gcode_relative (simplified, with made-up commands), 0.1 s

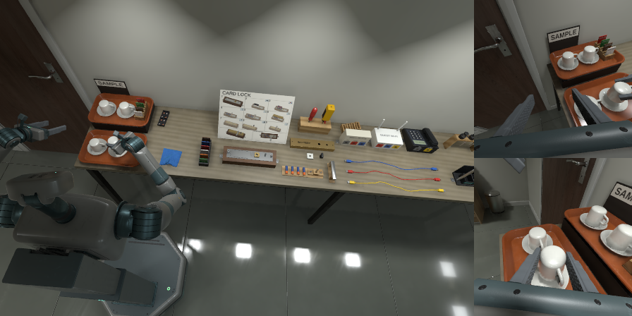R 591 136 98, 39 72 -57, 88 -47 0, 57. L 577 387 222, 74 -15 -66, -19 -98 0, 88. Base. Camera -195 -528 1427, 49 -2 -87, 7 -100 6

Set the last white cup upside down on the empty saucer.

T1 G91 G1 X-0.4 Y-0.2 Z-4.2 A0.0 B0.0 C0.0 S46.9
